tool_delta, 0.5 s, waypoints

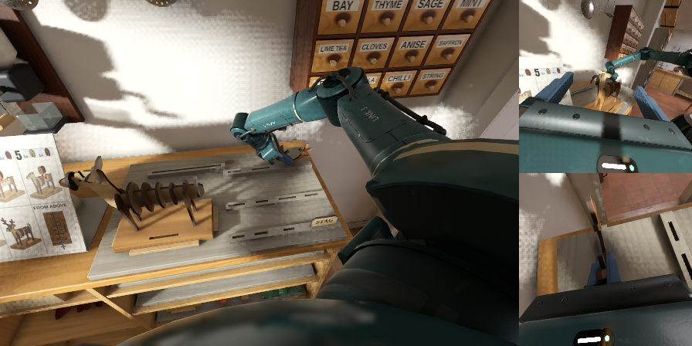R 98 482 569, 70 71 12, 17 0 -99, 6. L -490 262 173, 69 -10 72, 72 -1 -69, 110. Base. Head -40 44. Camera 541, 0 69 72, 100 0 0

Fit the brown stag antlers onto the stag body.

R514500483500500499495 L500500499501499500500 B500500500
